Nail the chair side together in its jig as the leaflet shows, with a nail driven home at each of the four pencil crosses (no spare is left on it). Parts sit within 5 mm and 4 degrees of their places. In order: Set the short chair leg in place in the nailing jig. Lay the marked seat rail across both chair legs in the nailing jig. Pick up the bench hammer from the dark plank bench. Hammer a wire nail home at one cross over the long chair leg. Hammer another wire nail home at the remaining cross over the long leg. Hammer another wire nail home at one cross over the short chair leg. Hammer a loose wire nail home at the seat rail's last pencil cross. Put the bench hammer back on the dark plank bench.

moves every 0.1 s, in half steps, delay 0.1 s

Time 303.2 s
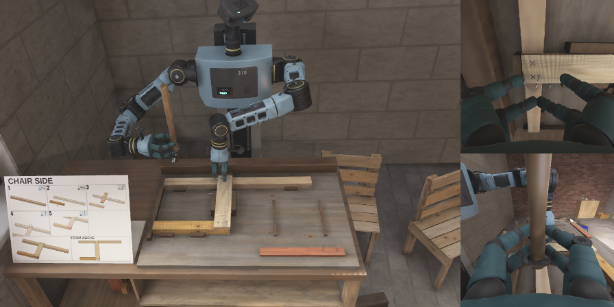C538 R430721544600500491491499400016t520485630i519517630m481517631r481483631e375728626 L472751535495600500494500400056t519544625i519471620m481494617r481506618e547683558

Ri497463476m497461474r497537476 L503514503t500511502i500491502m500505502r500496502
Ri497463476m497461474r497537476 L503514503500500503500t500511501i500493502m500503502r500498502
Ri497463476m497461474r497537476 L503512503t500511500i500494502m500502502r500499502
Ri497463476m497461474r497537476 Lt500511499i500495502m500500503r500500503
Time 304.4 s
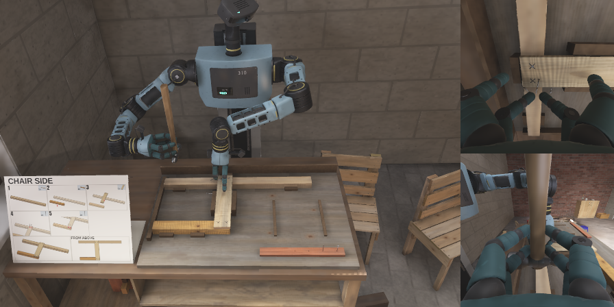C538 R430721544600500491491499400016t520485630i519517630m481517631r481483631e375728626 L472754535494600500494500400108t518577625i519453627m481488630r481512630e547684558

Ri497463476m497461474r497537476 Lt500514490i500489499m500499501r500501501
Ri497463476m497461474r497537476 Li500486498
Ri497463476m497461474r497537476 Li500488498
Ri497463476m497461474r497537476 Li500491499
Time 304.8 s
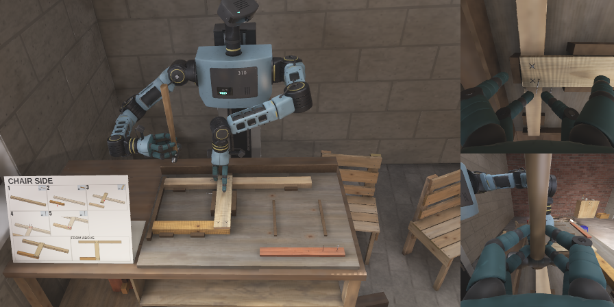C538 R430721544600500491491499400016t520485630i519517630m481517631r481483631e375728626 L472754535494600500494500400112t518589618i519447628m481486631r481514631e547684558

Ri497463476m497461474r497537476 Li500493500
Ri497463476m497461474r497537476 Li500494500
Ri497463476m497461474r497537476 Li500494499
Ri497463476m497461474r497537476 Li500494499
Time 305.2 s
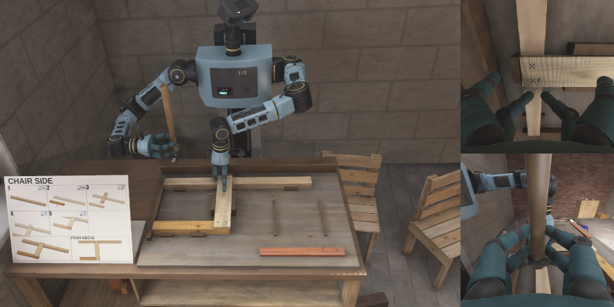C538 R430721544600500491491499400016t520485630i519517630m481517631r481483631e375728626 L472754535494600500494500400112t518590616i519437627m481486631r481514631e547684558

Ri497463476m497461474r497537476 Li500494499
Ri497463476m497461474r497537476 Li500495499
Ri497463476m497461474r497537476 Li500495499
Ri497463476m497461474r497537476 Lt500497503i500505504m500501500r500499500
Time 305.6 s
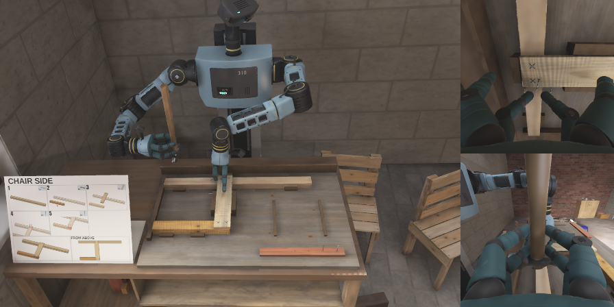C538 R430721544600500491491499400016t520485630i519517630m481517631r481483631e375728626 L472754535494600500494500400112t518590616i519431626m481486631r481514631e547684558

Ri497463476m497461474r497537476 Lt500501500i500499501
Ri497463476m497461474r497537476 Lt500501500i500493498
Ri497463476m497461474r497537476 Li500490496r500499500
Ri497463476m497461474r497537476 Li500490495
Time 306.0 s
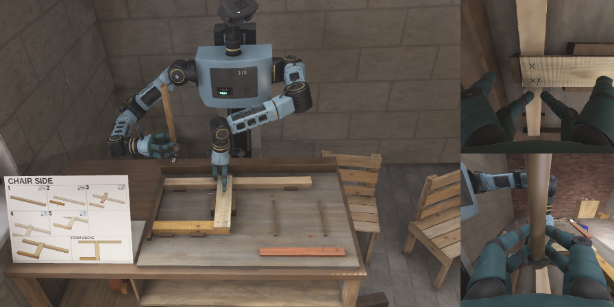C538 R430721544600500491491499400016t520485630i519517630m481517631r481483631e375728626 L472754535494600500494500400112t518591617i519429627m481487631r481513631e547684558

Ri497463476m497461474r497537476 Li500492496
Ri497463476m497461474r497537476 Li500493496
Ri497463476m497461474r497537476 Li500494497
Ri497463476m497461474r497537476 Li500495497
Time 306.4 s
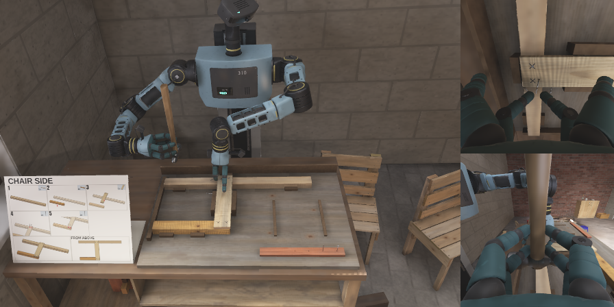C538 R430721544600500491491499400016t520485630i519517630m481517631r481483631e375728626 L472754535494600500494500400112t518591617i519418622m481487631r481512631e547684558

Ri497463476m497461474r497537476 Li500495497
Ri497463476m497461474r497537476 Li500495496
Ri497463476m497461474r497537476
Ri497463476m497461474r497537476 Li500497498
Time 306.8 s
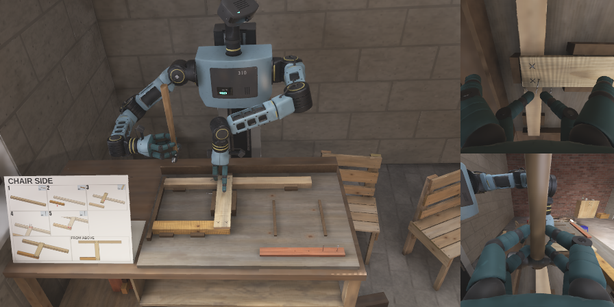C538 R430721544600500491491499400016t520485630i519517630m481517631r481483631e375728626 L472754535494600500494500400112t518591617i519412619m481487631r481512631e547684558

Ri497463476m497461474r497537476
Ri497463476m497461474r497537476 L503500503
Ri497463476m497461474r497537476 L503502503500500503500
Ri497463476m497461474r497537476 L502506501500502506500
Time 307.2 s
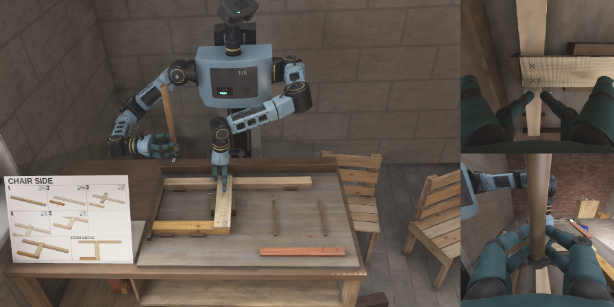C538 R430721544600500491491499400016t520485630i519517630m481517631r481483631e375728626 L472754535494600500494500400112t518591617i519409616m481487631r481512631e547684558

Ri497463476m497461474r497537476 L500508503501504508500
Ri497463476m497461474r497537476 L500510503501504508500
Ri497463476m497461474r497537476 L502510504501504508500
Ri497463476m497461474r497537476 L502510501499504507500
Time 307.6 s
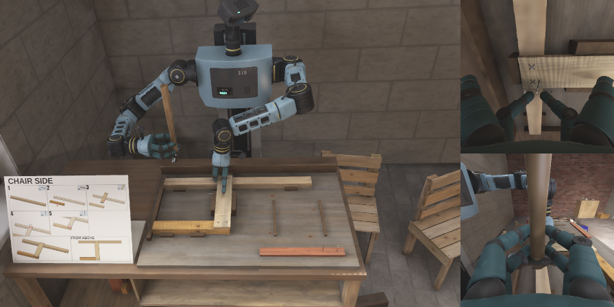C538 R430721544600500491491499400016t520485630i519517630m481517631r481483631e375728626 L471756535489599501492500400112t518591617i519409617m481487631r481512631e549686557

Ri497463476m497461474r497537476 L503508503
Ri497463476m497461474r497537476 L503506503
Ri497463476m497461474r497537476 L503506503
Ri497463476m497461474r497537476
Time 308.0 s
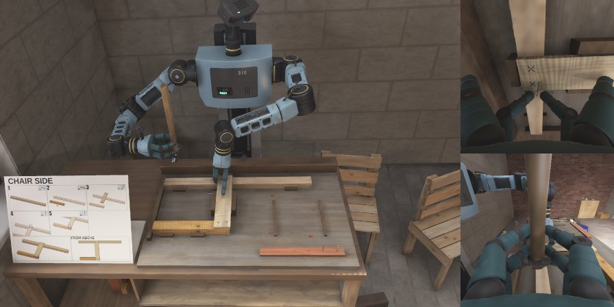C538 R430721544600500491491499400016t520485630i519517630m481517631r481483631e375728626 L471758535487599501490500400112t518591617i519409617m481487631r481512631e551687557

Ri497463476m497461474r497537476 L504504501
Ri497463476m497461474r497537476
Ri497463476m497461474r497537476
Ri497463476m497461474r497537476
Ri497463476m497461474r497537476
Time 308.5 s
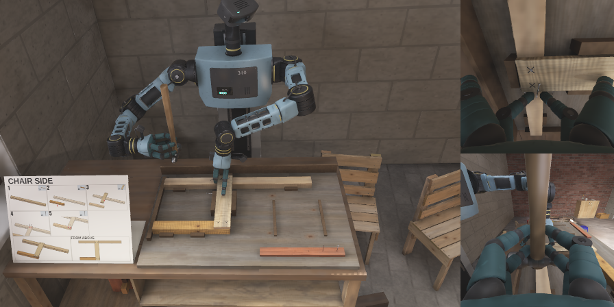C538 R430721544600500491491499400016t520485630i519517630m481517631r481483631e375728626 L471758535487599501490500400112t518591617i519409617m481488631r481512631e551687557

Ri497463476m497461474r497537476
Ri497463476m497461474r497537476
Ri497463476m497461474r497537476
Ri497463476m497461474r497537476 Lm500500501
Ri497463476m497461474r497537476
Ri497463476m497461474r497537476
Ri497463476m497461474r497537476 L503502503
Ri497463476m497461474r497537476 Lr500501500
Ri497463476m497461474r497537476 Lm500499500
Ri497463476m497461474r497537476 Lm500499499
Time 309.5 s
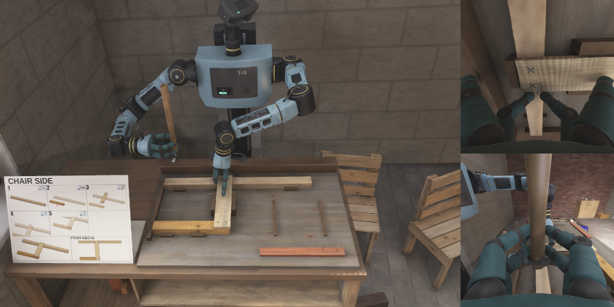C538 R430721544600500491491499400016t520485630i519517630m481517631r481483631e375728625 L471758535487599501490500400112t518591617i519409617m481488632r481512631e551688557

Ri497463476m497461474r497537476 Lm500499498r500499500
Ri497463476m497461474r497537476 Lm500499498r500499500
Ri497463476m497461474r497537476
Ri497463476m497461474r497537476 Lm500499500
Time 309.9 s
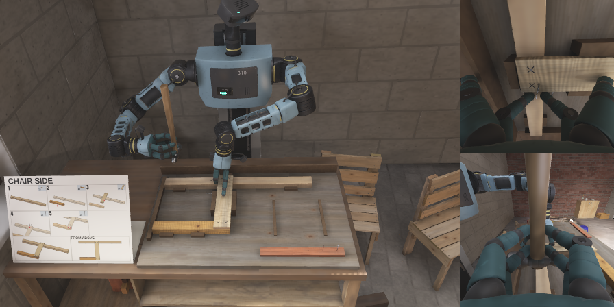C538 R430721544600500491491499400016t520485630i519517630m481517631r481483631e375728625 L472758535487599501490500400112t518591617i519409617m481487630r481512631e551688557

Ri497463476m497461474r497537476 Lm500505501r500496500
Ri497463476m497461474r497537476
Ri497463476m497461474r497537476
Ri497463476m497461474r497537476
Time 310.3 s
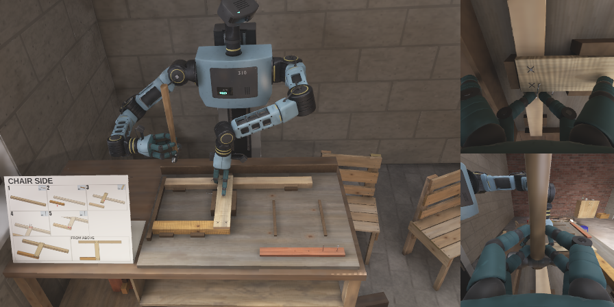C538 R430721544600500491491499400016t520485630i519517630m481517631r481483631e375728626 L472758535487599501490500400112t518591617i519409617m481490631r481509631e551688557

Ri497463476m497461474r497537476
Ri497463476m497461474r497537476
Ri497463476m497461474r497537476
Ri497463476m497461474r497537476
Ri497463476m497461474r497537476
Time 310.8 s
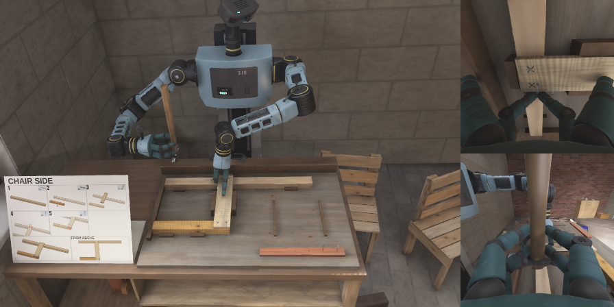C538 R430721544600500491491499400016t520485630i519517630m481517631r481483631e375728626 L471758535487599501490500400112t518591617i519409617m481492631r481509631e551688557

Ri497463476m497461474r497537476
Ri497463476m497461474r497537476
Ri497463476m497461474r497537476
Ri497463476m497461474r497537476
Ri497463476m497461474r497537476
Ri497463476m497461474r497537476
Ri497463476m497461474r497537476
Ri497463476m497461474r497537476 L500496503
Ri497463476m497461474r497537476
Ri497463476m497461474r497537476 L500494503
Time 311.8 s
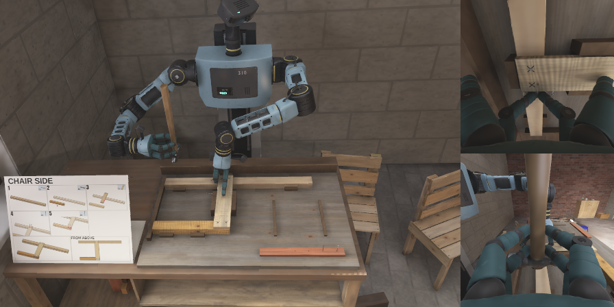C538 R430721544600500491491499400016t520485630i519517630m481517631r481483631e375728626 L471758535487599501490500400112t518591617i519409617m481492631r481509631e550688557

Ri497463476m497461474r497537476
Ri497463476m497461474r497537476 L502494501
Ri497463476m497461474r497537476
Ri497463476m497461474r497537476 L500496503
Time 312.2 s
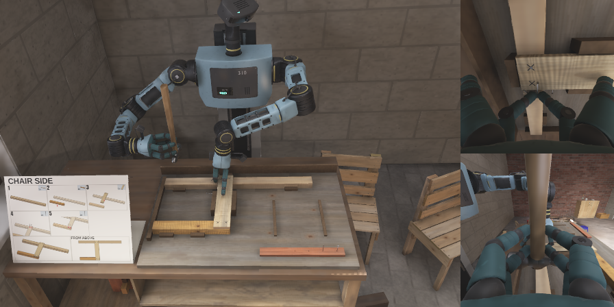C538 R430721544600500491491499400016t520485630i519517630m481517631r481483631e375728626 L471757535487599501490500400112t518591617i519409617m481492631r481509631e550687557

Ri497463476m497461474r497537476
Ri497463476m497461474r497537476
Ri497463476m497461474r497537476
Ri497463476m497461474r497537476
Ri497463476m497461474r497537476
Ri497463476m497461474r497537476
Ri497463476m497461474r497537476 L504496501
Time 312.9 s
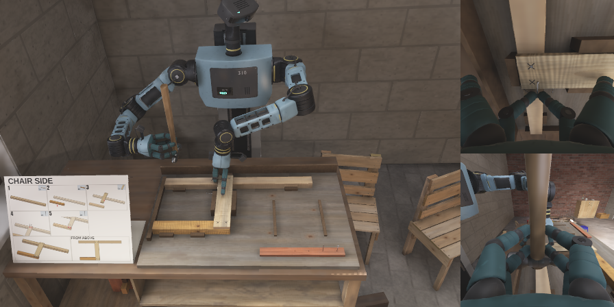C538 R430721544600500491491499400016t520485630i519517630m481517631r481483631e375728626 L471757535487599501490500400112t518591617i519409617m481492631r481509631e550687557

Ri497463476m497461474r497537476 L504494501
Ri497463476m497461474r497537476 L504490501500502500500
Ri497463476m497461474r497537476 L503490500500508500500
Ri497463476m497461474r497537476 L503490500500520497500
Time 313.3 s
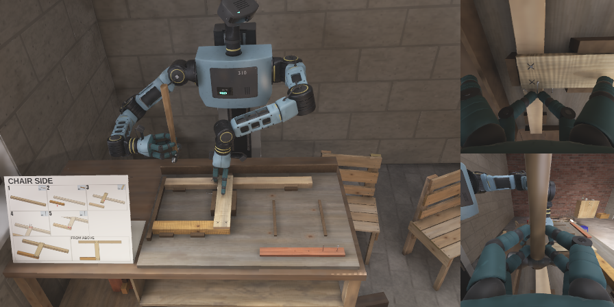C538 R430721544600500491491499400016t520485630i519517630m481517631r481483631e375728626 L471756535487599501489500401112t518591617i519409617m481492631r481509631e550687557

Ri497463476m497461474r497537476 L503492500498532493500
Ri497463476m497461474r497537476 L504494498497544492500
Ri497463476m497461474r497537476 L504496498495550490500
Ri497463476m497461474r497537476 L506496500495554490500
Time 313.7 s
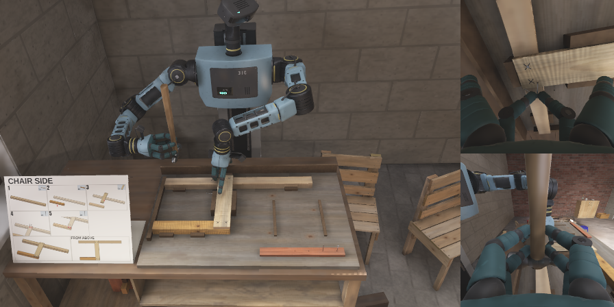C538 R430721544600500491491499400016t520485630i519517630m481517631r481483631e375728626 L471755534490599503473500404112t518591617i519409617m481492631r481509631e549687557

Ri497463476m497461474r497537476 L506496500495556490500
Ri497463476m497461474r497537476 L506496500493556489500
Ri497463476m497461474r497537476 L506498500492556491500
Ri497463476m497461474r497537476 L507498501491556492500
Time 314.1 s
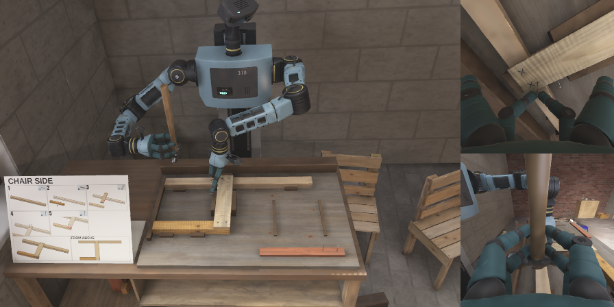C538 R430721544600500491491499400016t520485630i519517630m481517631r481483631e375728626 L472755534497600502442500419112t518591617i519409617m481492631r481509631e545686557

Ri497463476m497461474r497537476 L507496501492556493500
Ri497463476m497461474r497537476 L509496502491556492500
Ri497463476m497461474r497537476 L509496502490554494500
Ri497463476m497461474r497537476 L507498504488556495500
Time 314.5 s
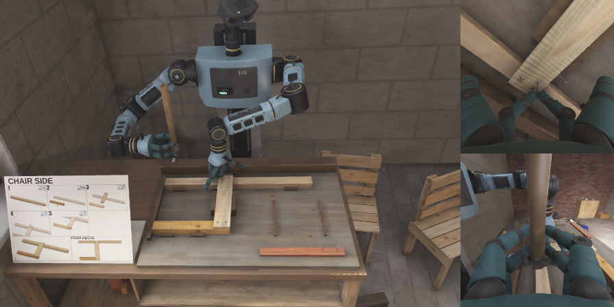C538 R430721544600500491491499400016t520485630i519517630m481517631r481483631e375728626 L473755533502600497418500443112t518591617i519409617m481492631r481509631e544685558

Ri497463476m497461474r497537476 L509498502490556497500e507486501
Ri497463476m497461474r497537476 L509496502490556497500
Ri497463476m497461474r497537476 L509496502489554498500
Ri497463476m497461474r497537476 L510498503489554498500
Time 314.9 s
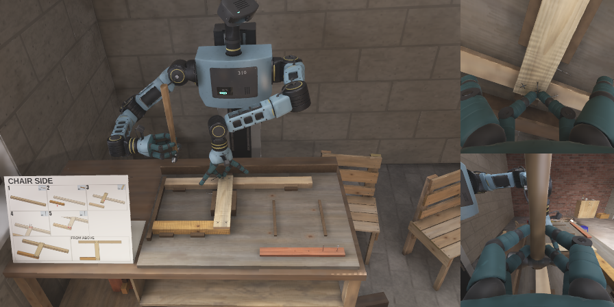C538 R430721544600500491491499400016t520485630i519517630m481517631r481483631e375728626 L474754533502599488402500479112t518591617i519409617m481492631r481509631e547683558

Ri497463476m497461474r497537476 L510498503490556499500
Ri497463476m497461474r497537476 L510496503494556500500
Ri497463476m497461474r497537476 L509498502497556500500
Ri497463476m497461474r497537476 L509498502499556502500
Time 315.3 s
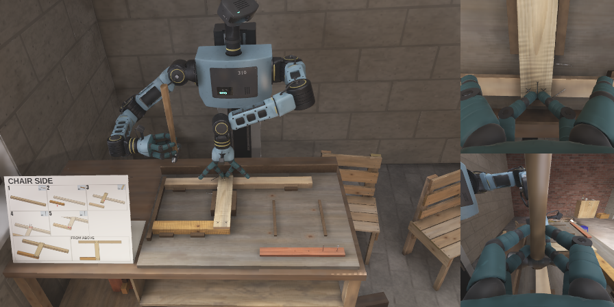C538 R430721544600500491491499400016t520485630i519517630m481517631r481483631e375728626 L475754533498599483400500510112t518591617i519409617m481492631r481509631e550682558

Ri497463476m497461474r497537476 L510498501499556502500
Ri497463476m497461474r497537476 L510498501500556500500
Ri497463476m497461474r497537476 L511498502500558500500
Ri497463476m497461474r497537476 L509500502500558500500
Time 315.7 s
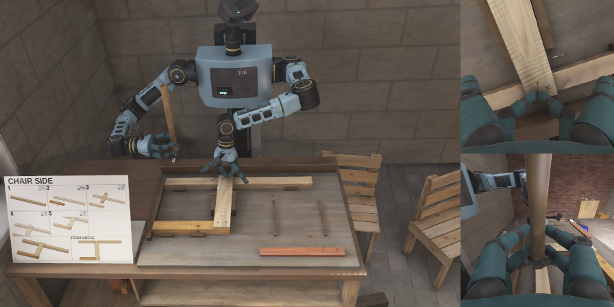C538 R430721544600500491491499400016t520485630i519517630m481517631r481483631e375728626 L477754533492598485412500547112t518591617i519409617m481492631r481509631e555683558

Ri497463476m497461474r497537476 L509500502500556500500
Ri497463476m497461474r497537476 L509500502500556500500
Ri497463476m497461474r497537476 L509498502500556500500
Ri497463476m497461474r497537476 L509498502500558500500
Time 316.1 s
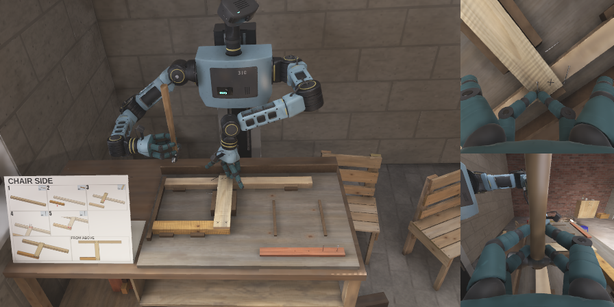C538 R430721544600500491491499400016t520485630i519517630m481517631r481483631e375728626 L478754533488599488431500572112t518591617i519409617m481492631r481509631e558684558

Ri497463476m497461474r497537476 L509498502500558500500
Ri497463476m497461474r497537476 L507498504499556502500
Ri497463476m497461474r497537476 L507500504499556502500
Ri497463476m497461474r497537476 L507500504500556500500
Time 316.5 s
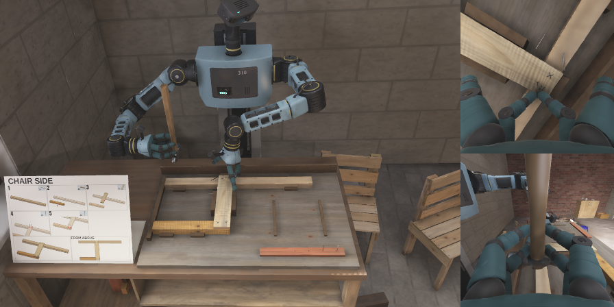C538 R430721544600500491491499400016t520485630i519517630m481517631r481483631e375728626 L479754534484598494464500593112t518591617i519409617m481492631r481509631e561686558

Ri497463476m497461474r497537476 L507498504500556500500
Ri497463476m497461474r497537476 L507498504500550500500
Ri497463476m497461474r497537476 L509500505500542500500
Ri497463476m497461474r497537476 L511504502500528500500
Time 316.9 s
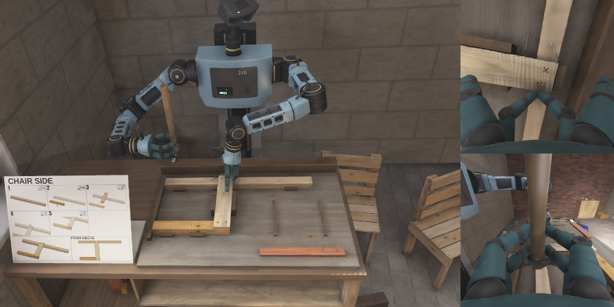C538 R430721544600500491491499400016t520485630i519517630m481517631r481483631e375728626 L480754534483598499493500600112t518591617i519409617m481492631r481509631e561687558

Ri497463477m497461474r497537476 L514506502
Ri497463477m497461474r497537476 L514506502
Ri497463476m497461474r497537476 L513506503500502500500
Ri497463476m497461474r497537476 L511506502
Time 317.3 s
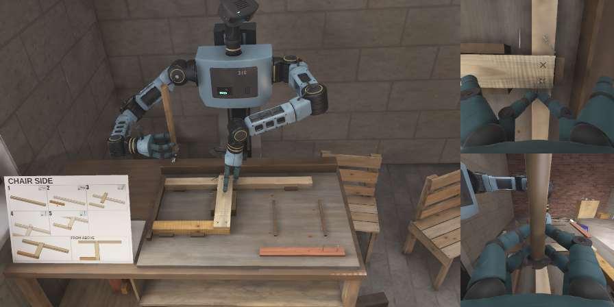C538 R430721544600500491491499400016t520485630i519517631m481517631r481483631e375728626 L482755534483598501506500600112t518591617i519409617m481492631r481509631e563688559

Ri497463476m497461474r497537476 L510506501
Ri497463477m497461474r497537476
Ri497463477m497461474r497537476 L506502502
Ri497463477m497461474r497537476
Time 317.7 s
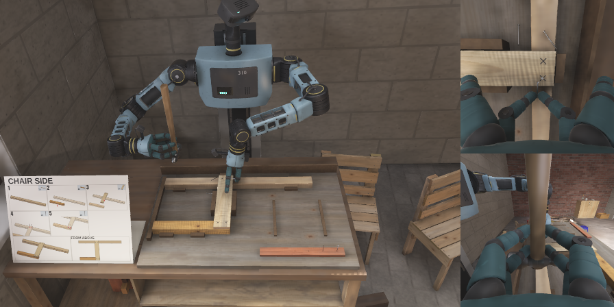C538 R430721544600500491491499400016t520485630i519517631m481517631r481483631e375728626 L483756534483598501507500600112t518591617i519409617m481492631r481509631e564689559

Ri497463476m497461474r497537476
Ri497463476m497461474r497537476
Ri497463477m497461474r497537476
Ri497463477m497461474r497537476
Ri497463477m497461474r497537476
Ri497463477m497461474r497537476 L502500501
Ri497463477m497461474r497537476
Ri497463477m497461474r497537476 L503502503
Ri497463477m497461474r497537476 L503502503
Ri497463477m497461474r497537476 L506504502
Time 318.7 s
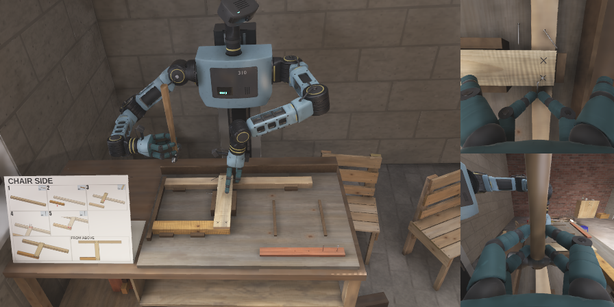C538 R430721544600500491491499400016t520485630i519517631m481517631r481483631e375728626 L483757534483598501506500600112t518591617i519409617m481492631r481509631e564689559

Ri497463477m497461474r497537476
Ri497463477m497461474r497537476 L503502503
Ri497463477m497461474r497537476 L503502503
Ri497463477m497461474r497537476
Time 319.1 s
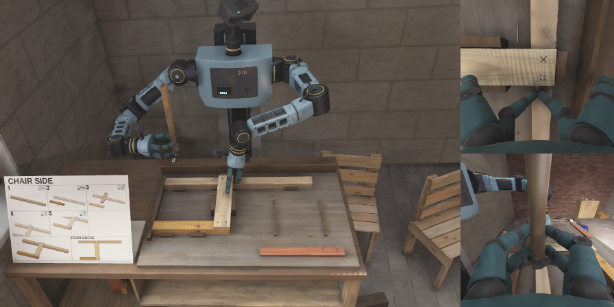C538 R430721544600500491491499400016t520485630i519517631m481517631r481483631e375728626 L484757534483598501507500600112t518591617i519409617m481492631r481509631e564689559

Ri497463477m497461474r497537476
Ri497463477m497461474r497537476 Lr500499500
Ri497463477m497461474r497537476
Ri497463477m497461474r497537476 Lr500498500
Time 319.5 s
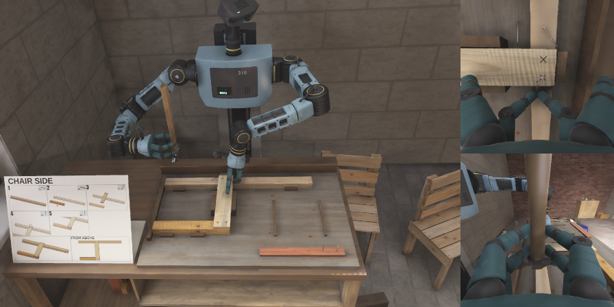C538 R430721544600500491491499400016t520485630i519517631m481517631r481483631e375728626 L484758534483598501506500600112t518591617i519409617m481492631r481509631e564689559

Ri497463477m497461474r497537476
Ri497463477m497461474r497537476 Lm500496500r500503500
Ri497463477m497461474r497537476 Lm500492500r500507499
Ri496463477m497461474r497537476 Lm500492500r500506499
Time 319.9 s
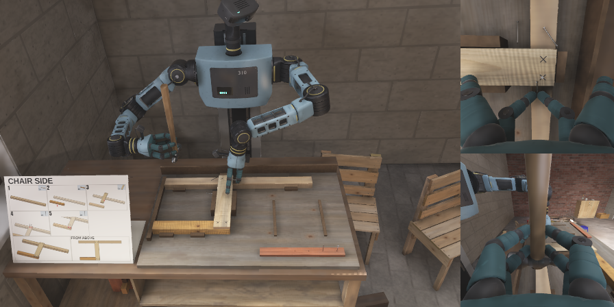C538 R430721544600500491491499400016t520485630i519517631m481517631r481483631e375728626 L484758534483598501506500600112t518591617i519409617m481491631r481508631e564689559

Ri496463477m497461474r497537476 Lm500497500r500504500
Ri496463477m497461474r497537476 Lm500501500r500500501
Ri496463477m497461474r497537476 Lm500503500
Ri496463477m497461474r497537476 Lr500499500
